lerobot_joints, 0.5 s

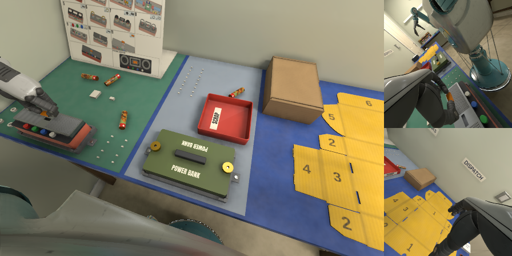R joints -1 73 76 127 96 -116 23, 314 -453 268, -1 0 -100, 100 0 -1, 96, tips 15 -12 123, 21 106 124, 4 106 125. L joints 95 106 -83 106 130 -88 -87, 306 457 95, -4 -2 -100, -5 100 -2, 11, tips 18 -28 107, 18 -64 108, 6 -45 62. Torso joints 207. Base. Head 18 57. Camera 178 22 424, 52 17 -84, 31 -95 0
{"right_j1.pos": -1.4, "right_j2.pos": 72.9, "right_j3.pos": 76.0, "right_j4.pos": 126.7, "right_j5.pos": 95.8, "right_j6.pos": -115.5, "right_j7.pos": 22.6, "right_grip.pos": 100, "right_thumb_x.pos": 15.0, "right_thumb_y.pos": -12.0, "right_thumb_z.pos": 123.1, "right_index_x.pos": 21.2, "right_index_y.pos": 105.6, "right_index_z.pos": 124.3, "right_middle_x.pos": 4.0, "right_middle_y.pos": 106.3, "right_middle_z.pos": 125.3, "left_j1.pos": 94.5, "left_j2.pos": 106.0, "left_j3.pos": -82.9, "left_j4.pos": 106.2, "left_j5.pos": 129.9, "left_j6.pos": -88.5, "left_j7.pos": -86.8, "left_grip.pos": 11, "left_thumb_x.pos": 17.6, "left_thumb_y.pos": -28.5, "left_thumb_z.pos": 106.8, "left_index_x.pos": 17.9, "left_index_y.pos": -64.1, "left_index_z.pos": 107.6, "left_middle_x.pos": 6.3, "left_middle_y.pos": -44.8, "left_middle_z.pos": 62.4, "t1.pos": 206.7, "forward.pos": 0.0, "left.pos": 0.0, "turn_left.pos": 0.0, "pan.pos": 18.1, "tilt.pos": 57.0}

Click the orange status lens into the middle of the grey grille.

{"right_j1.pos": -1.4, "right_j2.pos": 72.9, "right_j3.pos": 75.9, "right_j4.pos": 126.8, "right_j5.pos": 95.7, "right_j6.pos": -115.5, "right_j7.pos": 22.6, "right_grip.pos": 100, "right_thumb_x.pos": 15.0, "right_thumb_y.pos": -12.0, "right_thumb_z.pos": 123.1, "right_index_x.pos": 21.2, "right_index_y.pos": 105.6, "right_index_z.pos": 124.3, "right_middle_x.pos": 4.0, "right_middle_y.pos": 106.3, "right_middle_z.pos": 125.3, "left_j1.pos": 94.8, "left_j2.pos": 103.4, "left_j3.pos": -88.5, "left_j4.pos": 97.1, "left_j5.pos": 128.1, "left_j6.pos": -90.0, "left_j7.pos": -96.9, "left_grip.pos": 0, "left_thumb_x.pos": 17.5, "left_thumb_y.pos": -33.1, "left_thumb_z.pos": 104.3, "left_index_x.pos": 18.9, "left_index_y.pos": -57.7, "left_index_z.pos": 104.9, "left_middle_x.pos": 6.3, "left_middle_y.pos": -44.8, "left_middle_z.pos": 62.4, "t1.pos": 207.2, "forward.pos": 0.0, "left.pos": 0.0, "turn_left.pos": 0.0, "pan.pos": 18.0, "tilt.pos": 57.0}
